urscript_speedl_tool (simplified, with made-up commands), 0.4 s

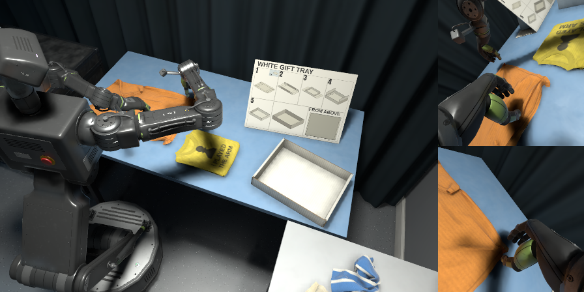R -130 1000 1138, 0 100 -1, -4 1 100, 38, tips 15 20 124, 21 73 125, 4 73 125, -12 74 121, -27 76 109. L -312 991 939, 6 100 5, -75 8 -66, 40, tips 15 -19 125, 21 -74 125, 4 -74 125, -13 -75 122, -27 -77 109. Base. Camera 1892, 1 78 63, 100 -1 0

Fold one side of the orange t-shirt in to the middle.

right: speedl(in_tool([0.041, -0.102, -0.012, 0.00, 0.01, -0.29]), a=5)
right: rq_move(153)
right: set_thumb([0.000, 0.000, 0.000])
right: set_index([0.000, 0.000, 0.000])
right: set_middle([0.000, 0.000, 0.000])
right: set_ring([0.000, 0.000, 0.000])
right: set_little([0.000, 0.000, 0.000])
left: speedl(in_tool([-0.164, 0.049, -0.018, -0.05, -0.01, -0.31]), a=5)
left: rq_move(149)
left: set_thumb([0.000, 0.000, 0.000])
left: set_index([0.000, 0.000, 0.000])
left: set_middle([0.000, 0.000, 0.000])
left: set_ring([0.000, 0.000, 0.000])
left: set_little([0.000, 0.000, 0.000])
set_base([0.000, 0.000, 0.000])
